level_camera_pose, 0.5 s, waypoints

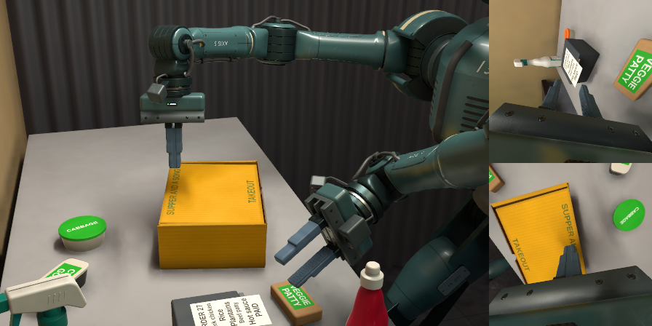R -125 431 986, 0 98 -18, -100 0 -4, 0. L 67 467 699, -74 43 -52, 44 89 10, 36. Base. Camera 577, 0 40 92, 100 0 0
R469608496500598482400500496000 L517617425426543448544589510036 B500500500

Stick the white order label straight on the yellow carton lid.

L507627418426543448544589511026
